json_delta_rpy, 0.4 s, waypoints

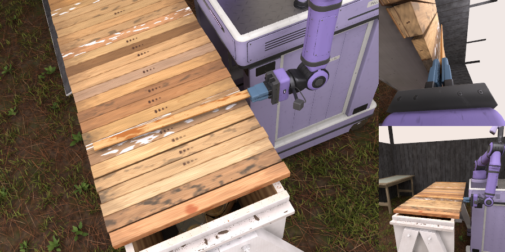R 379 457 341, 100 -5 0, 0 0 100, 5. Camera 700 1131 1281, -9 -57 -82, -93 35 -14

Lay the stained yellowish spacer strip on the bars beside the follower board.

{"arm": {"position": {"x": -0.2, "y": -1.3, "z": -6.5}, "rotation": {"roll": 0.0, "pitch": -0.2, "yaw": -0.1}, "grip": 0.00}}
